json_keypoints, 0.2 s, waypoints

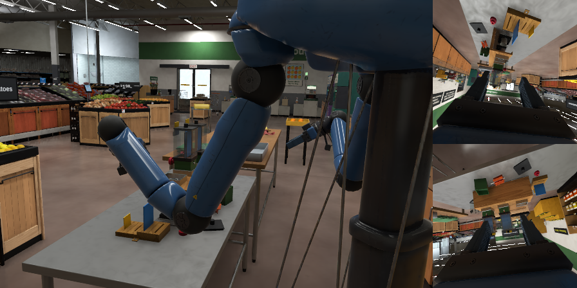R 571 -379 387, 66 52 -54, -62 79 0, 64. L 571 322 386, 65 -51 -55, 62 78 1, 65. Base. Camera -471 656 634, 84 -52 -18, -52 -85 3
{"right": {"points": [491.9, -441.4, 452.4, 596.9, -412.4, 386.9, 545.0, -346.1, 387.1]}, "left": {"points": [492.8, 383.7, 452.8, 597.7, 355.0, 386.8, 545.0, 288.9, 386.0]}, "base": [0.0, 0.0, 0.000]}

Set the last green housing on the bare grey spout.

{"right": {"points": [492.1, -442.5, 451.6, 597.1, -413.3, 386.1, 545.1, -347.1, 386.4]}, "left": {"points": [493.2, 382.6, 452.5, 598.1, 354.0, 386.4, 545.4, 287.8, 385.6]}, "base": [19.9, -44.0, 0.056]}
